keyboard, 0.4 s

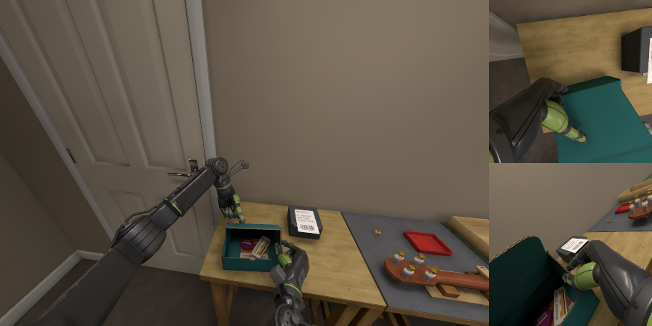R 121 486 340, -28 34 90, 93 -13 34, 0, tips 16 36 124, 17 52 126, 6 45 62, -10 43 56, -22 42 51. L -11 478 430, 42 56 -71, 7 -80 -59, 67, tips 15 9 124, 15 -103 125, 6 -44 74, -10 -41 66, -22 -39 59. Base. Camera 1449, 0 48 88, 100 0 0

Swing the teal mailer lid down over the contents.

R> z23 thumb 0 -19 0 index -3 23 1 middle 0 -1 4 ring 0 -2 3 little 0 -1 3 L> x1
